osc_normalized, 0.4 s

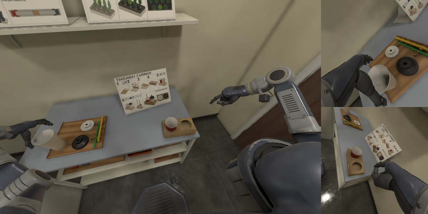R 409 -449 284, 0 0 -100, 72 69 0, 0, tips 33 78 95, 29 110 122, 6 40 64, -10 37 59, -22 37 55. L 537 553 170, 0 0 -100, -97 26 0, 96, tips 15 21 118, 21 -115 119, 4 -115 120, -12 -115 117, -28 -110 98. Base. Camera 109 -19 720, 64 -16 -75, -24 -97 0

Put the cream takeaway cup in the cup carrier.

[0.000, 0.000, 0.000, 0.000, 0.000, 0.000, 1.00, 0.000, 0.000, 0.000, 0.000, 0.000, 0.000, 0.000, 0.000, 0.000, 0.000, 0.000, 0.000, 0.000, 0.000, 0.000, 0.001, 0.006, -0.135, 0.000, 0.000, 0.000, -1.00, 0.000, 0.000, 0.000, 0.000, 0.000, 0.000, 0.000, 0.000, 0.000, 0.000, 0.000, 0.000, 0.000, 0.000, 0.000, 0.000, 0.000, 0.000]
